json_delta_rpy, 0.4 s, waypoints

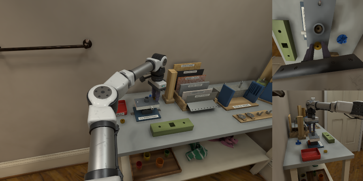R 738 -415 908, -1 -1 -100, 100 0 -1, 25. Camera 250 -40 1341, 75 -38 -54, -45 -89 0

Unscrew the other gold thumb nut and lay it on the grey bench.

{"arm": {"position": {"x": 0.0, "y": -0.1, "z": -2.0}, "rotation": {"roll": -0.1, "pitch": 0.1, "yaw": 0.7}, "grip": 0.37}}
